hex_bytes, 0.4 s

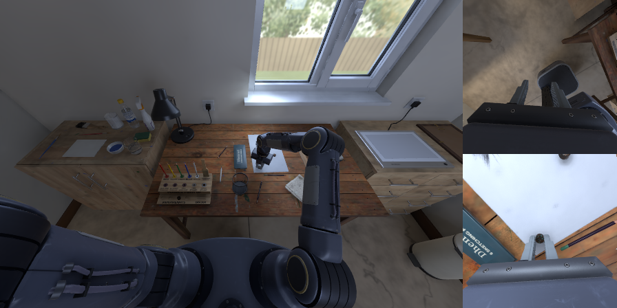R 169 761 541, 0 100 0, 87 0 -49, 17. L -470 497 -19, 0 100 0, 64 0 76, 47. Base. Head 0 50. Camera 780, 0 77 64, 100 0 0

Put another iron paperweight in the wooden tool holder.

7EB7EB764800800800FF980080080080080080092F800800800800800
